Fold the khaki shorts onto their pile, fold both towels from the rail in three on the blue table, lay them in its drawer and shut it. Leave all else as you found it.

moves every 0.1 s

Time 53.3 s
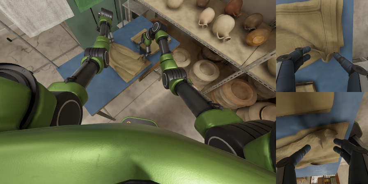C569 R509669397477595479566499425060t500461645i512538646m488538646e545619309 L439669436496600497454501589060t500540646i512462647m488462646e448610335

R504480498505500495500 L503480495502499497500
R504481498505500495500 L502482495502499498500
R504483498504500495500 L502483495502499498500
R503486498504500496500 L502486495502499498500
R502489499503500497500 L502489496
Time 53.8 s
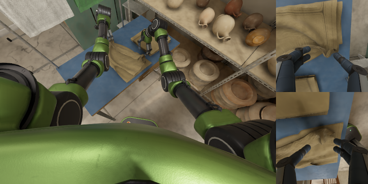C569 R511663397483597485566500425060t500461645i512538646m488538646e545622307 L440663435499600500453500588060t500540646i512462647m488462646e448614333

R502493499502500498500 L501492497501499499500
hold
L501497499
hold
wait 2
R501499498500502500500 L501498499500502501500t500496500i500504500m500504500
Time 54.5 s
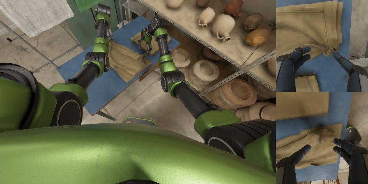C569 R511662397485598486566499425060t500461645i512538646m488538646e544622307 L440662435500600500452500588060t500539646i512462647m488462646e447614332

R501499497500505500500 L501498499501505501500t500495500i500505500m500505500
R501500495501509500500 L501499500501508502500t500499500i500501500m500501500
R501501494501513500500 L501500501502512503500t500494499i500505500m500504500
R501502492501518499500 L500500502503516504500t500498500i500502500m500502500
R501502492501522499500 L500501503503519505500t500494499i500504500m500504500
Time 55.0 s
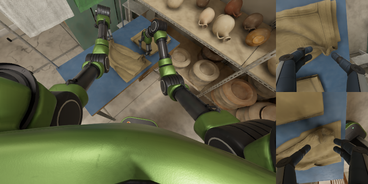C569 R511663395483598489554500416060t500461645i512538646m488538646e544625303 L440662435497600502465497594049t500533645i512467647m488467646e447616331

R502503492501522499500 L500501504504522506500t500501500i500499500m500501500
R502502494501516500500 L500500504504522506500i500499500
R502501497501509500500 L500500502503517505500i500499500
R502500498 Lt500501500
L501499500
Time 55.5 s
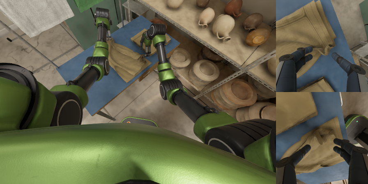C569 R511663394482598493539500408060t500461645i512538646m488538646e544630299 L440663437492599507487492599050t500534645i512467647m488468646e447619329

hold
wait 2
B501500500
B507497499
B518492498
B530486497
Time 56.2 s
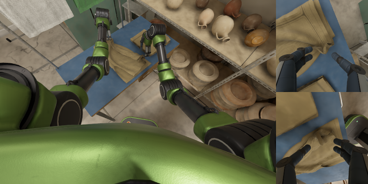C569 R512663395483598493539501408060t500461645i512538646m488538646e545630301 L441662438492599508488491599050t500534645i512467647m488468646e448619331

B538483497
B542481496
B540482496
B532485497
B520491498
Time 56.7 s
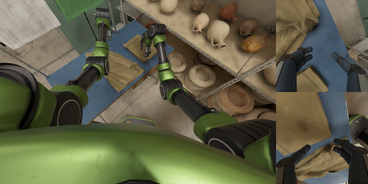C570 R511664393482598492539500408060t500461645i512538646m488538646e542630297 L439663437491599507488492599050t500534645i512467647m488468646e446618327

hold
hold
hold
hold
hold
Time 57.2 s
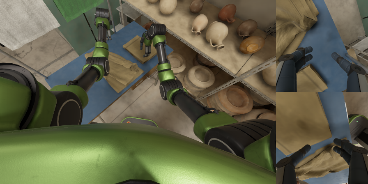C569 R512663394482598493539501408060t500461645i512538646m488538646e544630300 L440662438492599508488491599050t500534645i512467647m488468646e447619330

hold
hold
hold
hold
hold
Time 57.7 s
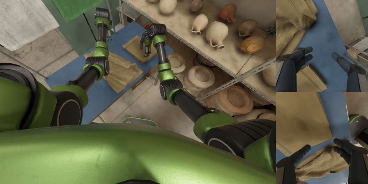C569 R511663394482598493539500408060t500461645i512538646m488538646e544630299 L440663437491599508488491599050t500534645i512467647m488468646e447619329

hold
hold
hold
R500499498501499500500 L500498498500499500500
R499498497501497499500 L499498497501497500500
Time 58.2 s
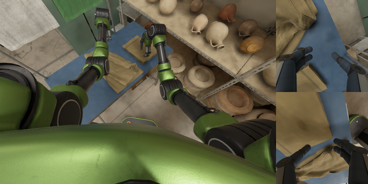C569 R511663394482598493539500408060t500461645i512538646m488538646e544630299 L440663437491599508488491599050t500534645i512467647m488468646e447618329

R497498496501495499500 L498499496501495499500
R496498496502493498500 L497499495502493499500
R495498495503491498500 L497499495502491498500
R494498494503490497500 L495499494503489498500
R493498492504487496500 L494499493503487497500
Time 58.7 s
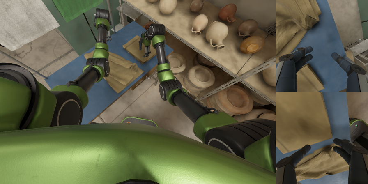C569 R510663393485599494547502412060t500461645i512538646m488538646e543630298 L439663436493599509478490597050t500534645i512467647m488468646e447620328

R492498491505485496500 L493499491503484497500
R490498490505483495500 L492498491504482497500
R489498490506481495500 L492499490504480496500
R489498489506480494500 L491499490505479496500
R489497489506479494500 L491499490505478496500
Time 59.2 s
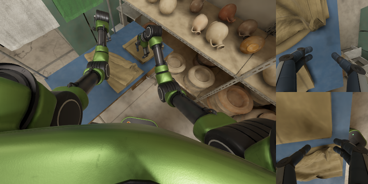C569 R506663390493600499566504425060t500461645i512538646m488538646e541632296 L435663433495599512455487589050t500534645i512467647m488468646e446624325

R489497488506479494500 L491499490505478496500
R489498488506478494500 L491499490505478496500
R489499488507478495500 L491499490505478496500
R489499487507478495500 L491499490505477496500
R489499487506479494500 L492499491505477496500
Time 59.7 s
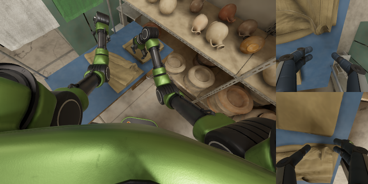C569 R502662386500600506585503448060t500461645i512538646m488538646e539634293 L432663430496598518431485570050t500534645i512467647m488468646e446626322

R489499487506479494500 L492500491504477496500
R489499488506479494500 L493500491504478496500
R489499487506479494500 L493500492504478496500
R490499488506479494500 L493500492505478496500
R490499487505479493500 L493499492505477496500
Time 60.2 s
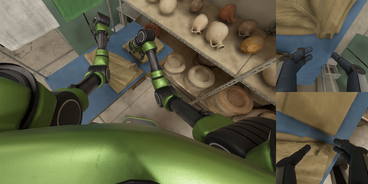C569 R498662382505599515596499471060t500461645i512538646m488538646e537635291 L429663428496597522413486548050t500534645i512467647m488468646e446627321

R490500487504478492500 L493499492506477495500
R490500487503479491500 L493499492506477495500
R491501488503479491500 L493500493507476495500
R491502487503479491500 L493501493507476495500
R491502487503479491500 L493501493507476495500
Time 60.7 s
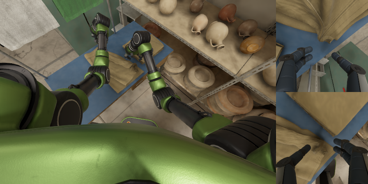C569 R493662377512597523599488502060t500461645i512538646m488538646e534636289 L425664425495595529402490514050t500534645i512467647m488468646e446628321

R491503486503479490500 L493501493506476495500
R491503486503479490500 L494501493506476495500
R492504486502479490500 L494501493506476495500
R492505486502479491500 L494502494507477495500
R492505487502480491500 L495502494507477495500
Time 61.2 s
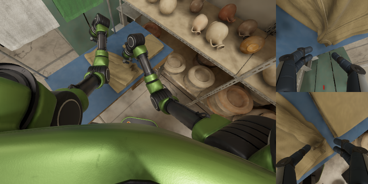C569 R490664373517594530592474529060t500461645i512538646m488538646e532636287 L423665423491593535402497482050t500534645i512467647m488468646e446628321

R493505487502481491500 L495502495506478495500
R494505488502483492500 L496502495505480495500
R495504489502485493500 L496501496505482496500
R496504490502486494500 L497501496504484496500
R496503492502488495500 L498501497504487497500
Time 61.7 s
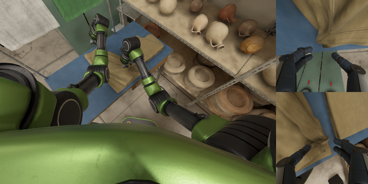C569 R487666369519591537580464548060t500461645i512538646m488538646e530637284 L421666422487591539410506456050t500534645i512467647m488468646e445627322

R497502493502490495500 L499501497503489498500
R498501494501493496500 L499500497502492498500
R499501495501495497500 L500500498502494499500
L500499498
R500500498
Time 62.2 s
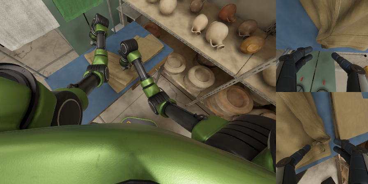C569 R486667367519589540573459555060t500461645i512538646m488538646e529638283 L420666422485590541416510447050t500534645i512467647m488468646e445627322

R500499499500499500500 L501499498500499500500
hold
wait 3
R501501499 L500500499
R502503500 L500503500
R503506500 L500507500
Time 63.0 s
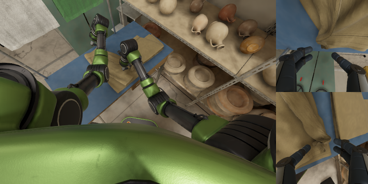C569 R486667367519589541572459556060t500461645i512538646m488538646e529638283 L420667421484590540417510446050t500534645i512467647m488468646e445626322

R503508501 L501510500
R504510502 L501513499
R504511502 L501514499
R504512503 L501515499
R504512502 L501514499
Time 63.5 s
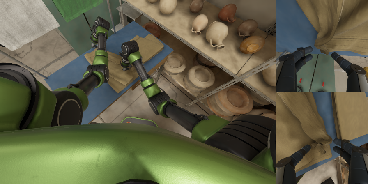C569 R487671368519589541572459556060t500461645i512538646m488538646e530638283 L420672422484590540417510446050t500534645i512467647m488468646e445627322

R504512503 L501514500
R504511502 L501514500
R503509502 L501511500
R503506501t500502500i500497500m500498500 L501508499t500497500i500502500m500502500
R503504501t500504500m500497500 L501504499t500496500i500503500m500503500
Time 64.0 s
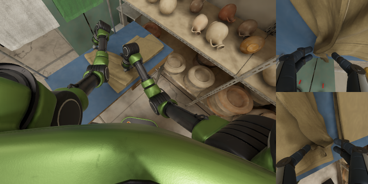C569 R488676369519589541572459556059t500461645i512538646m488537646e530639282 L420677422484590540417510446049t500534645i512467647m488468647e445626322

R503502502t500503500i500497500 Lt500497500i500503500
R503501502t500504500i500497500m500497500 Lt500496499i500504499m500504499
R503501503t500511498i500491499m500491499 Lt500489497i500509498m500509498
R503501502t500504500i500495500m500495500 Lt500499500i500501500m500501500
R504501502t500502500i500498500m500498500 Lt500493499i500506499m500505499
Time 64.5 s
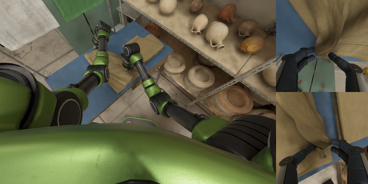C569 R489677370519589541572459556044t500470644i512531646m488531646e531639283 L420678422484590540417510446033t500525644i512474646m488475645e445627322

R504501502t500510498i500491499m500492499 Lt500500502i500501501m500501501
R504500502t500520494i500484496m500484496 Lt500497500i500502500m500502500
R504500502t500524492i500480495m500480495 Lt500490497i500509498m500509498
R504501502t500519493i500483495m500483495 Lt500479492i500517495m500517495
R504501502t500510497i500489498m500489498 Lt500478490i500518494m500518494
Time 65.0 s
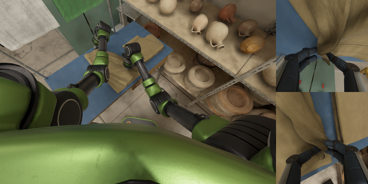C569 R490677372519589541572459556002t500493638i512512642m488512642e531638283 L420678422484590540417510446013t500514642i512483644m488484644e445627322

R503501502t500502502i500496501m500496501 Lt500484493i500515495m500514496
Rt500497504i500500502m500501502 Lt500494499i500508499m500507499
R502500501t500496504i500501502m500502502 Lt500498501i500504500m500503500
Rt500496503i500501501 Lt500501502i500501501m500501501
Rt500497502i500501501m500502501 Lt500502503i500500501m500500502
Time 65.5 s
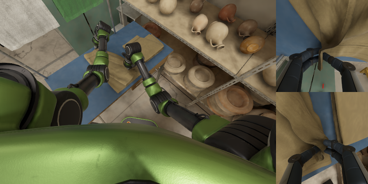C569 R491678373519589541572459556005t500490642i512512645m488511644e531638284 L420678422484590540417510446000t500507640i512490644m488491643e445627322

R501499499t500497502i500502501m500502501 Lt500504503i500499501m500498502
Li500499501
Rt500498501i500502501m500502501 Lt500503502i500499501
Rt500498501 Lt500503502i500498501m500498501
Rm500501501
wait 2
Rt500504498i500497499m500497499 Lt500496498i500503499m500503499
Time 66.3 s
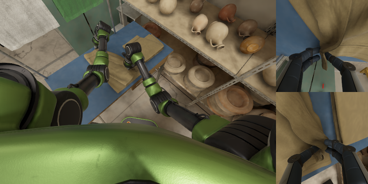C569 R491678373519589541572459556011t500486645i512514646m488514646e531638284 L420678422484590540417510446008t500512645i512488646m488488646e445627322

Rt500512495i500490497m500490497 Lt500488495i500510497m500509497
Rt500520490i500484493m500484493 Lt500480489i500516493m500516493
Rt500519490i500484493m500484493 Lt500482490i500515493m500515493
Ri500486494m500486494 Li500515494
Lm500514494
hold
Ri500486494
Lt500483491i500515493
Rt500516492
R500498498 L500498498
R500496497500500501500m500486494 L499497497
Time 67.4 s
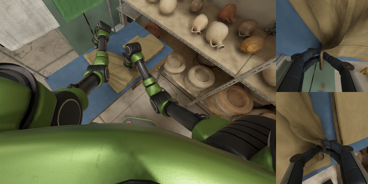C569 R491678373519589541572459556000t500494642i512508644m488508645e531638284 L420678422484590540417510446000t500507642i512492645m488493644e445627322

R499492495500500503500t500517491 L497494496500501500500
R498488493500500505500 L494491495
R496484491499501506500i500485494m500486493 L492488493501502501500
R495479488499501508500 L489485491501502501500
R493475485499501510500 L487482489501502501500
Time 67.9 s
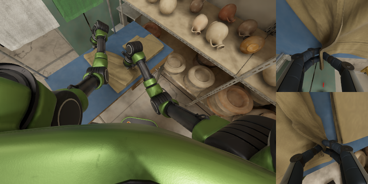C569 R489673370513591540575465555000t500494642i512508645m488508645e532639283 L417674420485590541415510447000t500507642i512492645m488493644e444629320

R491470482499501512500i500485493m500485493 L484479488501502501500
R489468480499501513500 L482478486501503501500
R486466478498501513500 L481477484501503502500
R485466477498500513500 L480478483501503502500
R483465475498500512500 L480478482501503502500
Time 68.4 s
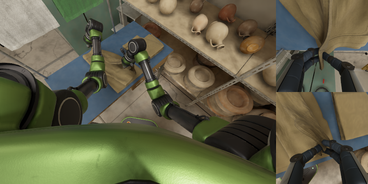C569 R484660362498592538581479555000t500494642i512508645m488507645e534641280 L409666415485589543413509451000t500507642i512492645m488493644e441633316

R482466474499500511500 L480478482501503501500
R480466474499500509500 L480478481501503501500
R480466473499500509500 L479478481501503501500
R479466472498500509500 L479479481501503501500
R478466471498500509500 L479479481501503501500
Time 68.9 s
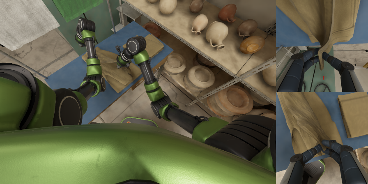C569 R476647352486592537583490555000t500494642i512508645m488507645e533642278 L401658409485588545411508455000t500506642i512492645m488493644e438636311

R476467470498500509500 L479479481501503501500
R475467470499500509500t500518490 L479480480501503501500
R474467469499500509500 L478480479501503501500
R474467468499500509500 L478481479502503501500
R473467467498500509500 L478481478
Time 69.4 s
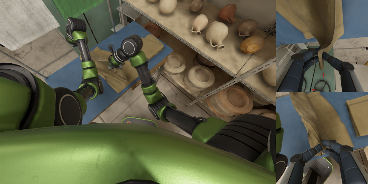C569 R465635341476590536583501555000t500494642i512508645m488507645e529642277 L393651401487587547409508458000t500506642i512492645m488493644e435638307

R472468466498500509500 L479482478501503501500
R470468465498500509500 L479482478501503501500
R470470466499500509500 L479483479
R472472468499500508500 L480484480501502501500
R475475471499500507500 L482486482501502501500
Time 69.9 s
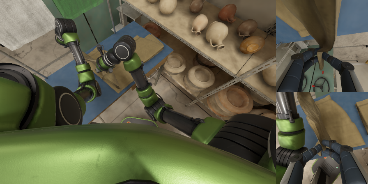C569 R453623329466588534583511555000t500494642i512508645m488507645e524641275 L384645394487587548408508461000t500506642i512492645m488493644e431640304

R479479475499500506500 L485488484
R483483479499500505500 L488491487501502501500
R487487484499500504500 L492493490
R491491489 L495495493
R496494493500500502500
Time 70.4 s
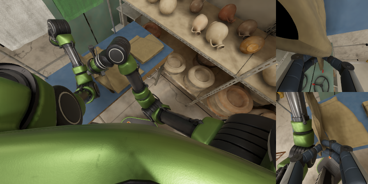C569 R447617322461586533582517555000t500494642i512508645m488507645e520640274 L380642390488586549407508463000t500506642i512492645m488493644e429641302

L499497497
hold
hold
hold
L501499499
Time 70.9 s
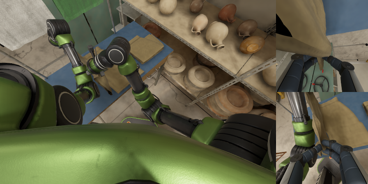C569 R446617322460586533582517555000t500494642i512508645m488507645e520640274 L380642389488586549407508463000t500506642i512492645m488493644e429641301

hold
hold
hold
hold
hold
